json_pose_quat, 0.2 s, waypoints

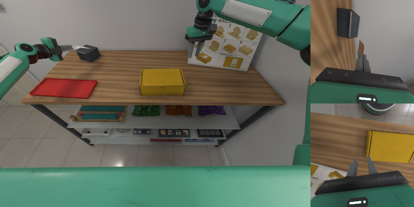R 665 -203 1063, 0 1 -100, -27 96 0, 30. L 821 515 1032, 88 -40 -27, 24 -12 96, 0. Base. Head 0 52. Camera 124 -7 1355, 62 0 -79, -1 -100 0
{"right": {"position": [0.665, -0.203, 1.063], "rotation": [0.002, -0.136, 0.991, 0.002], "gripper": 0.030}, "left": {"position": [0.821, 0.515, 1.032], "rotation": [0.508, 0.671, 0.427, 0.331], "gripper": 0.000}, "base": [0.000, 0.000, 0.000], "head": [-0.007, 0.908]}

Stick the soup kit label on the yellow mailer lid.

{"right": {"position": [0.671, -0.196, 1.060], "rotation": [-0.002, -0.136, 0.991, -0.001]}, "left": {"position": [0.827, 0.521, 1.024], "rotation": [0.509, 0.671, 0.429, 0.327]}, "base": [0.001, 0.002, 0.000]}
